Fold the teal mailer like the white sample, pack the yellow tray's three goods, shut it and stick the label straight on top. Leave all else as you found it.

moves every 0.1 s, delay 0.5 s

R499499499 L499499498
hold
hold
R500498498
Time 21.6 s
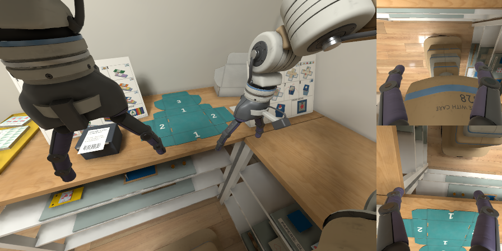C541 R535571312500600500407500464126t500426646i500574647e588491298 L466546278500600500593500536126t500575646i500426647e426477236 E479541

L500499499
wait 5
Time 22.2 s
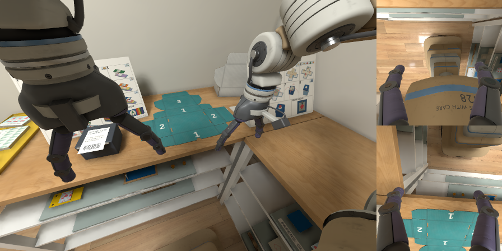C541 R535571312500600500407500464126t500426646i500574647e588491298 L466546278500600500593500536126t500575646i500426647e426477236 E479541

R499497499 L499497498
R499492499e500502508 L499492498e500494500
R500486498e500500512 L499486498e501488501
R500481498e500494511 L500481499e501483501
R499476499e498490509 L500477498e503480499
R499472499e498486505 L500473498e505477496
R500473498e498482502 L499474498e505478497
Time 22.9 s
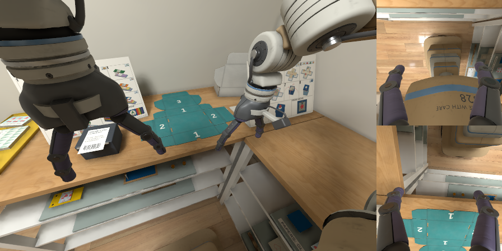C541 R535570312500600500407500464126t500426646i500574647e588491298 L466546278500600500593500536126t500575646i500426647e426477236 E479541

R500476498e498480500 L500477498e503479499
R499479499e498480500 L499479499e502480500
R499479499e498480500 L499479499e502481500
R499479498e499480500 L499479499e501481501
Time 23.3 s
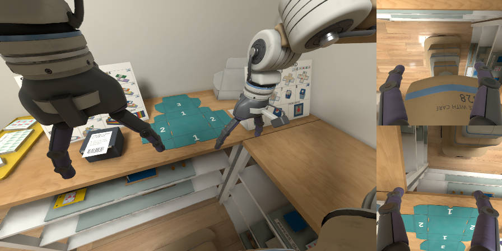C541 R535570314500600500407500464126t500426646i500574647e587496303 L465545279500600500593500536126t500575646i500426647e426477237 E479541

R499479498e499480500 L500479498e501480501
R499478499e499479499 L500478498e502480500
R500477499e499479499 L499478499e502480500
R500477498e499480500 L499478499e501480500
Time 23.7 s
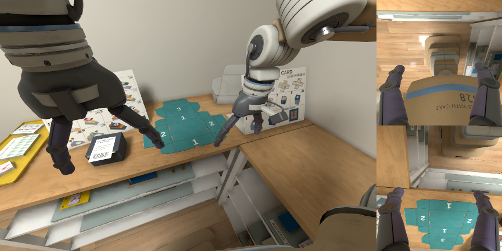C541 R534569315500600500407500464126t500426646i500574647e586497305 L465545280500600500593500536126t500575646i500426647e427477237 E479541

R499479498e499480500 L499479499e501480500
R499479499e499479500 L499479498e501480500
R499479499e499480500 L499479498e501480501
R500480498e499481501 L500480499e500481502
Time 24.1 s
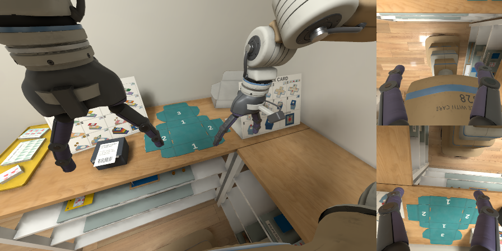C541 R534569316500600500407500464126t500426646i500574647e586497305 L464545281500600500593500536126t500575646i500426647e427477237 E479541

R500484498e499483502 L500485499e498483504
R499490499e499489502 L499491498e498489503
R499496499 Le499496502
hold
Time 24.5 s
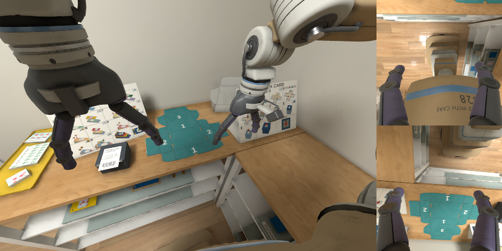C541 R533569317500600500407500464126t500426646i500574647e585497305 L464545282500600500593500536126t500575646i500426647e427477238 E479541

hold
R493505506504499502500e497499500 L493506507502483494500t500492500i500508500e480506505
R485514516507499504500e493497500 L486515517503467488500t500488500i500512500
R476522524508499505500e487500505 L479522526503461486500t500489500i500511500
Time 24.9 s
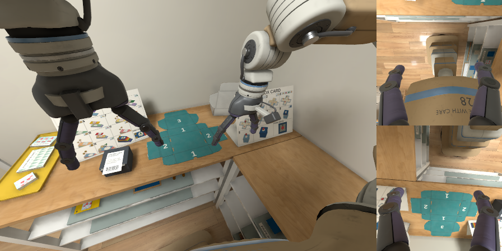C541 R533571317500600500407500464126t500426646i500574647e585498306 L464547283500600500593500536126t500575646i500426647e426478239 E479541

R472526530508498505500 L477526532504461486500t500491500i500511500
R473528532509498505500 L478529533504461486500t500494500i500511500
R474529531509498505500 L479529533504461486500t500495500i500511500
R473529531509498506500 L478528533504461486500t500495500i500504500
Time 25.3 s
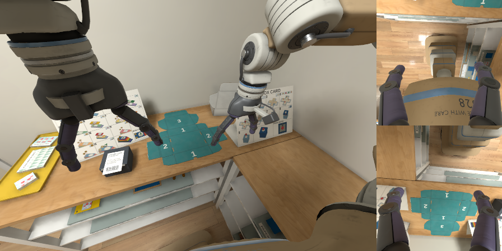C541 R532572319499600502407500463126t500426646i500574647e584497307 L463548285503600501589497545126t500573646i500428647e422479240 E479541

R472529532509498506500 L477529533504460486500t500493500i500504500
R471529532509498505500 L477530533504460487500t500493500i500504500
R471530532510498505500 L478530534504460487500t500498500i500511500
R472530532510499506500 L479528534504461486500i500502500
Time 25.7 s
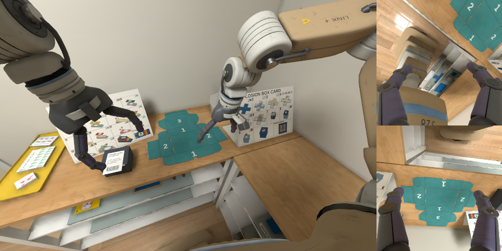C541 R521584332492599513408498461126t500426646i500574647e578500311 L454560298521597513546478586099t500559646i500443647e402492248 E479541

R473530533509498506500 L479529534505460486500t500499500
R473529533509498506500 L480529534505460487500t500497500
R473529532509498505500 L480528534504461487500
R473530532509498505500e475530504 L480528534504461487500
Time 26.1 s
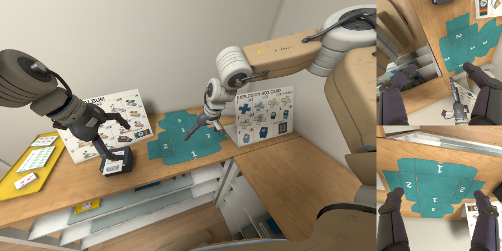C541 R509597346485596524409496458126t500426646i500574647e569510318 L445573314527591533484471594084t500551646i500450647e389507251 E479541

R472529532509499506500e474533502 L481528534504461487500
R472529533510498506500 L481528535505460487500
R474529531509498505500e474545497 L481527534505460487500
R479523525509498505500 L485522528504461487500
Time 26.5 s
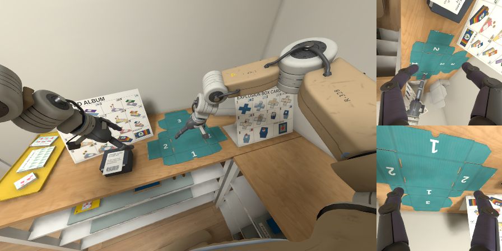C541 R497611361477591535411494455126t500426646i500574647e560522323 L435587330519583552428476565080t500550646i500453647e385521254 E479541

R485517517509499505500 L491515520504464488500
R492508508506499504500 L497507510503478493500
L500501502502492498500
R500498499
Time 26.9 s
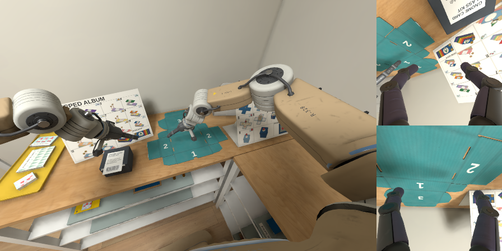C541 R484624376469584545413494452126t500426646i500574647e549536323 L425600346501578562401493511079t500548647i500452647e390533261 E479541

L500498499500500500500
L500498499
hold
hold
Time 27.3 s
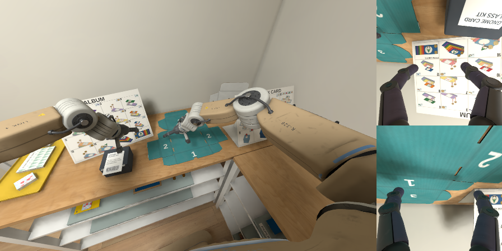C541 R477633385463577553414493449126t500426646i500574647e543549321 L420608355484577562408510463079t500548647i500452647e401542267 E479541

hold
L500497498
R501497497 L500496497
hold
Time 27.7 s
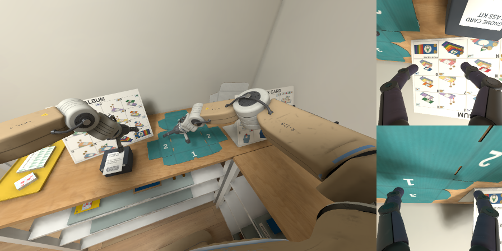C541 R476633385463576553414493449126t500426646i500574647e543549321 L420608356483576562408510462079t500548647i500452647e401542268 E479541

hold
hold
B501498498
B507490490
R501498499 B516478478
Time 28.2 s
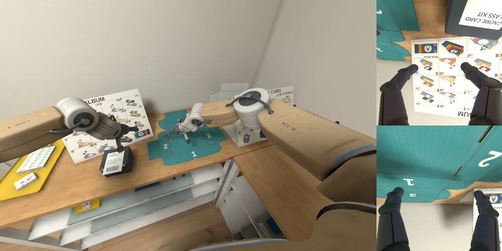C541 R477633384463576553414493449126t500426646i500574647e543549322 L420607355483576562408510462079t500548647i500452647e401542267 E479541

B523468468
B526462463
B525464464
B521471471
L498497495 B512484483
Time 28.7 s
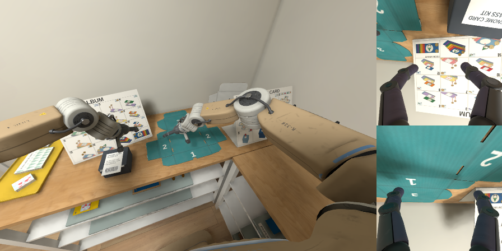C541 R477632385463576553414494449126t500426646i500574647e544549323 L420607356483576563408511462079t500548647i500452647e402542269 E479541

hold
hold
hold
hold
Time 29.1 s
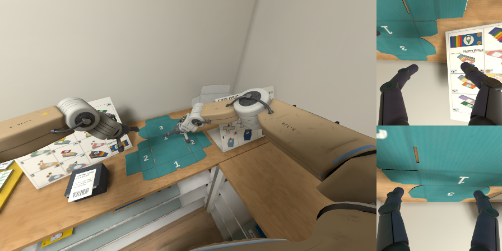C541 R476633384463576553414493449126t500426646i500574647e543549321 L420608355483577562408510462079t500548647i500452647e401542267 E479541

hold
hold
hold
hold
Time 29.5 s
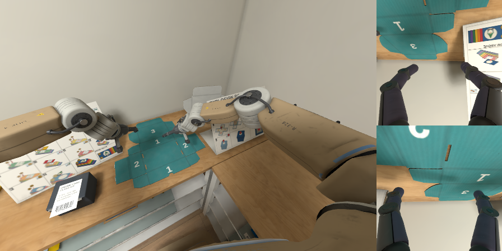C541 R476632384463576553414493449126t500426646i500574647e543548322 L419607355483576562408510462079t500548647i500452647e400541267 E479541

hold
hold
E509502
E532509
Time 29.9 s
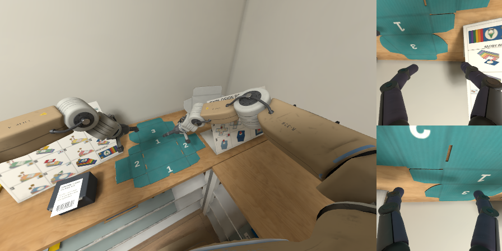C541 R476633384463576553414493449126t500426646i500574647e543549321 L420607355483576562408510462079t500548647i500452647e401542267 E479541

E565518
E593526
E603529
E593527
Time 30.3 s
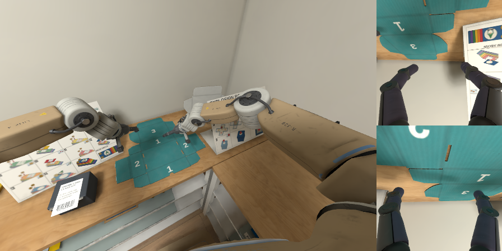C541 R477632385463576553414493449126t500426646i500574647e544549322 L420607355483576562408510462079t500548647i500452647e401542268 E479541

E565519
hold
hold
hold
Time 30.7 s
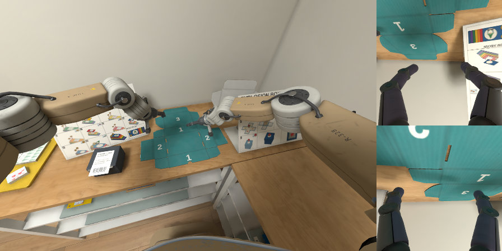C546 R522630385479576561403493475126t500426646i500574647e568547306 L459605373501576565401510490079t500548647i500452647e416540293 E496545

hold
hold
hold
hold
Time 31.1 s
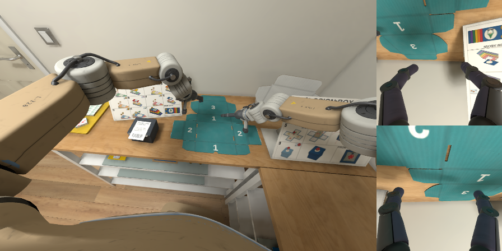C550 R564629373496576565400493502126t500426646i500574647e587545284 L500604378519576562402510517079t500548647i500452647e438538314 E511550

Le503495500
Le506487500
Le509482498
Le510482497
Le512481496
Le512484496
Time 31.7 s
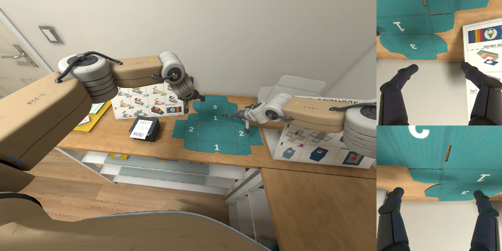C550 R565629373497576565400493503126t500426646i500574647e588545284 L501604378519576562402510518079t500548647i500452647e438538314 E512550

Le510488496
hold
hold
hold
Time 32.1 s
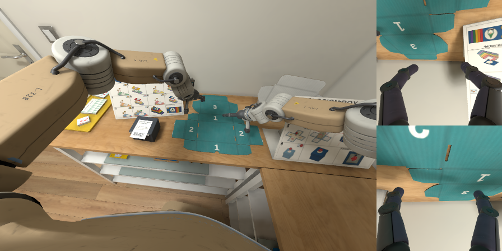C550 R565629373497576565400493503126t500426646i500574647e588545284 L501604378519576562402510518079t500548647i500452647e441530314 E512550

R500501498 L499515499
R500504498 L499533498
R500507498 L500549498
R500509497 L500555498
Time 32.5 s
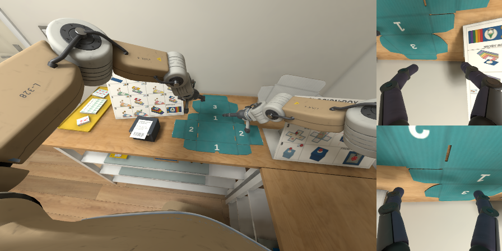C550 R565628373497576565400493503126t500426646i500574647e588545284 L501603378519576562402510518079t500548647i500452647e444524312 E512550

R500508497 L499550497501501499500
R500505498 L499537497e502539496
R499508497 L499527497
R499512498 L498517498
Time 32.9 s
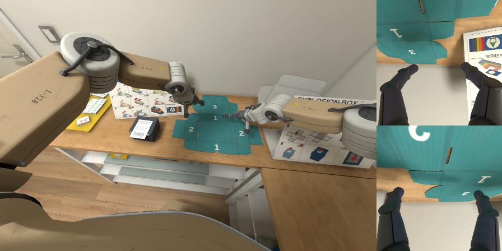C550 R565630373497576565400493503126t500426646i500574647e587546284 L501613378519577561402510518079t500548647i500452647e445529313 E512550

R499510497 L501510497
R497506495e497511498 L502506495
R495503493 L503506491
R494503489 L503506486t500499500
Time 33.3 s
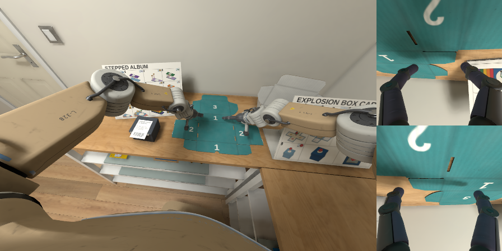C550 R565634372497576565400493503126t500426646i500574647e587549283 L502634378520576562402511518079t500548647i500452647e447547312 E512550

R495502481497501501500t500503501 L501506478496499499500
R496501472495501502500 L499505469494499499500
R495501461494501503500t500504502 L496504459492500498500t500498500
R493501453492500503500 L494504452490500498500t500498500
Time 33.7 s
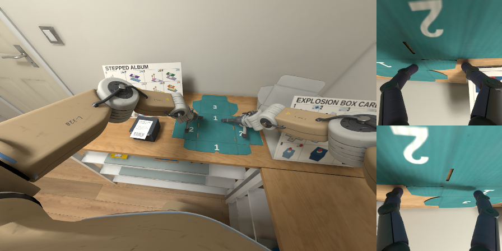C550 R565638372498576565400494503126t500424645i500574647e585553283 L502637378519575563402509519081t500550646i500452647e449552311 E512550

R491500453490500503500t500504502e516490495 L491504452489499498500t500498500e486495504
R489500457489501503500t500505502 L489504455488499499500
R487501462489501503500 L487504461487499499500
R486501469490501503500 L485504468487499499500
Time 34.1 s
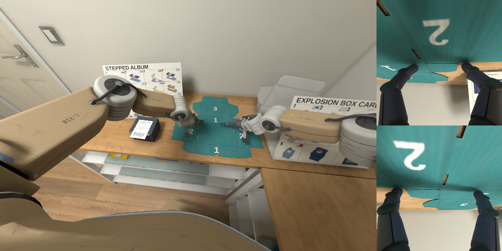C550 R563638363498578562400495504126t500423645i500574647e590551282 L502637369518577561402508518081t500550646i500452647e447550311 E512550

R484501476489501503500t500505502 L483504474488499499500
R482500483489501503500t500506502 L482504481489499499500t500504501
R481500489490501503500 L481504488489499499500
R482500495492501503500t500507502 L482504494490499499500t500507502
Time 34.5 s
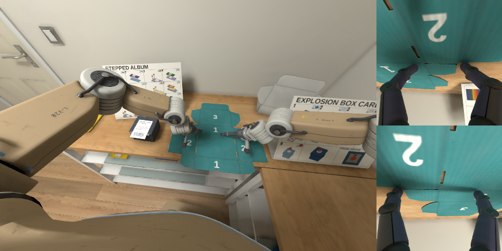C550 R559638345497585552400494505126t500424646i500574647e597546280 L499637351518584551402510518078t500547645i500452647e441547314 E512550

R484500498494501503500t500508503 L484504497492499500500t500510502
R488499500495500503500t500509503 L486503500494499500500t500513501
R492493502497500502500 L490497501496500499500t500515501
R494488500498500501500t500509503 L493490499499502499500t500505497i500505498e492490501
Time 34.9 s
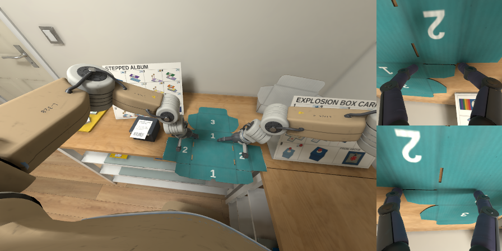C550 R553638336497592539400494506126t500423645i500574647e594545282 L493637342517591538402511516073t500542645i500452647e435545315 E512550

R490490488493501499500t500503501 L491486485502513500500t500491490i500511489
R483496475487501498500t500496499e475494508 L487487469505526503500t500487490i500512487
R478499469485501497500t500494499 L488490461507532504500t500490491i500510487
R479501471486501496500t500495499 L492492459507533504500i500504493
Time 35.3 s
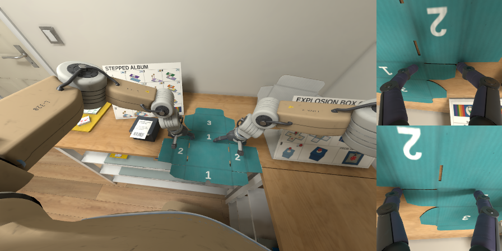C550 R548638335495595531401493507126t500425646i500574647e588544284 L488637342516594529402512514074t500543647i500452647e431543315 E512550

R488507482491501498500t500498499 L501494458506533504500i500502496
R496511493496500499500 L511496457506533504500
R501510498 L521498458507532505500t500500498e526498502
R502507499 L527500459507532505500t500498497e535500501
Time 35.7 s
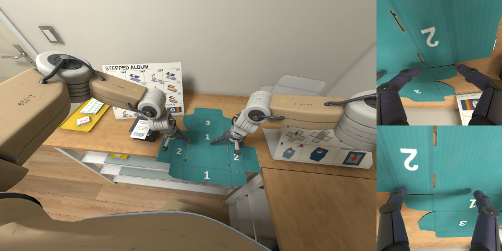C550 R543635328498598518400496509126t500429647i500574647e583541285 L484632333521593529409508540057t500538638i500465636e424538315 E512550

R501507499500500500500 L531501458507534504500t500497498i500501500e538502498
L531501459506533504500t500498502i500505499
L527500466506532504500t500501501i500500501
L523499473506531504500t500500498i500499500
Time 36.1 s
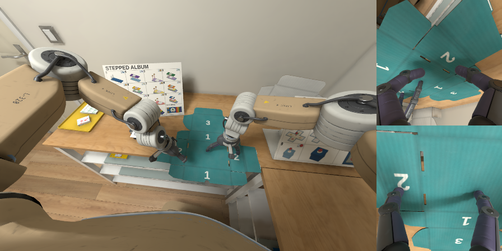C550 R538638322501600507400500510126t500425646i500574646e575543287 L487630315529592526440497580050t500535634i500468631e423536315 E512550

Rt500502501 L513499485504519502500
hold
Ri500499501 Lt500499499
L499498499500500500500
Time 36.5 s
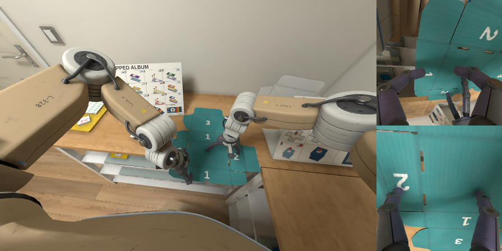C550 R538639323500600507400500510126t500424645i500574646e574544288 L500631297535592520486484598046t500533633i500471630e440536315 E512550

L500498499
L500501500501500500500
Rt500503501 L501512500505499501500
L501522500509499501500
